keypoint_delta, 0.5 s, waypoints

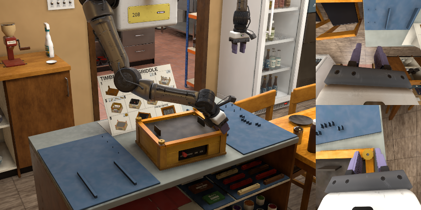R 273 712 1463, 48 83 29, 51 1 -86, 36. L 430 511 1989, 0 100 -1, -94 0 -33, 36. Base. Camera 846, 0 38 92, 100 0 0

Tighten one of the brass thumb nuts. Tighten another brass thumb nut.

R494468497494505496495503497 L481528449495499498503499501 B500500500
